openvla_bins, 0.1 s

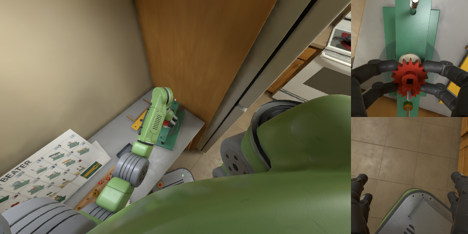R 313 692 865, 37 69 62, -49 71 -50, 126, tips 18 -74 147, 18 74 147, -18 74 147, -18 -74 147. L -58 36 729, 0 50 87, -96 -26 15, 33, tips 18 25 130, 18 -23 129, -18 -24 129, -18 24 129. Base. Head -20 60. Camera 1661, 0 -50 -87

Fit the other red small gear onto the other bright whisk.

128 128 128 128 128 128 255 128 128 128 128 128 128 128 128 128 128 128 128 128 129 130 128 128 128 36 128 128 128 128 128 128 128 128 128 128 128 128 128 128 128 128 128
